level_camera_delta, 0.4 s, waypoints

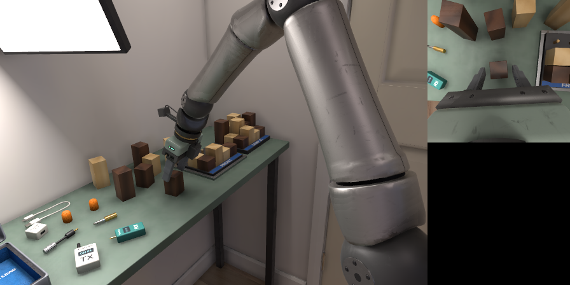R -127 394 779, -36 91 19, 48 0 88, 60. Base. Camera 462, -2 37 93, 100 5 0

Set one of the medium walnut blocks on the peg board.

R497514502500500500500 B500500500
